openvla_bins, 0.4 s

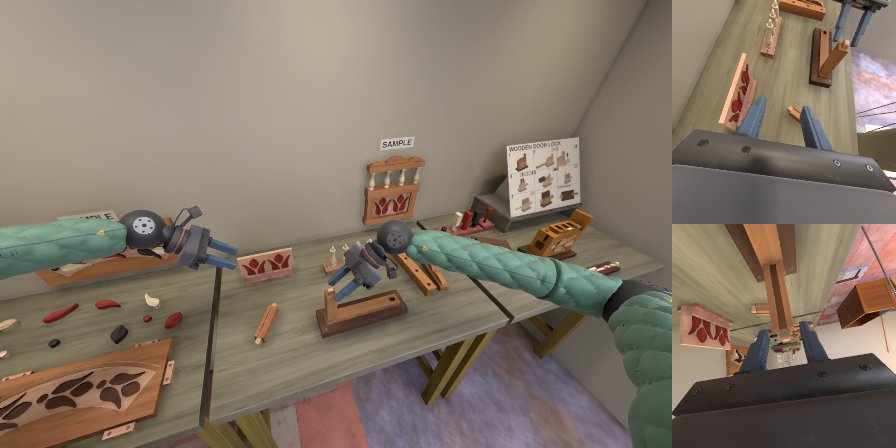R 0 174 652, -70 68 22, 30 56 -77, 42. L -285 92 668, 73 39 56, 29 56 -77, 48. Camera 678, 0 -81 -59

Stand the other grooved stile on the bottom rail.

106 134 123 143 129 84 112 123 126 131 128 128 128 111
